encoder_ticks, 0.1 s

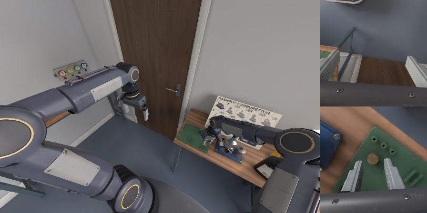R joints -3 55 16 85 -42 54 7, 526 -87 51, 0 0 -100, -58 82 0, 34. L joints -7 -7 -7 102 -21 86 1, 331 315 338, 0 0 -100, 0 100 0, 110. Torso joints 524. Base. Camera 48 38 741, 66 32 -68, 44 -90 0
2017,2675,2233,3019,1567,2662,2128,34,1967,1965,1963,3205,1808,3023,2063,110,524,0,0,2048

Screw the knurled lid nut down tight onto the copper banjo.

2020,2686,2228,3021,1559,2645,2127,34,1967,1965,1963,3205,1808,3023,2063,110,524,0,0,2048
